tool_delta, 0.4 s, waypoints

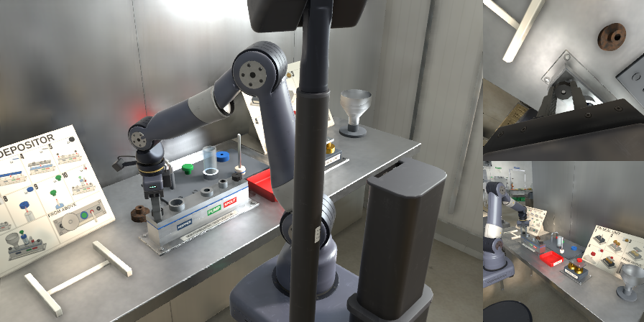R -236 649 1007, 1 100 0, -19 0 98, 29. Base. Camera 1647, -1 45 89, 100 2 0

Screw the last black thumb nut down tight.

R500500499500501507516 B500500500
